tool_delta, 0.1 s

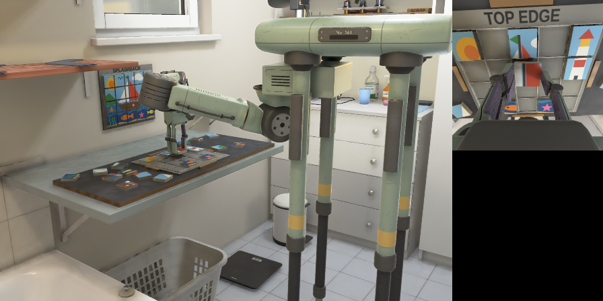R -187 425 1625, 0 100 0, 65 0 76, 46. Base. Camera 490, 0 26 96, 100 2 0

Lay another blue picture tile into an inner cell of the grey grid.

R498495504500500496492 B500500500
